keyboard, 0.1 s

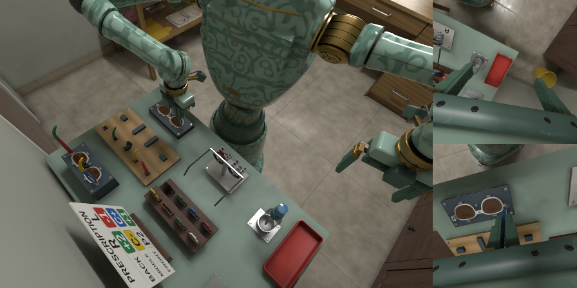R -85 650 491, 0 100 0, 71 0 -71, 4. L 347 449 182, 0 100 0, 85 0 -53, 110. Base. Camera 759, 5 86 50, 100 -6 0

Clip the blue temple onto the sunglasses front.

R> f3 x4
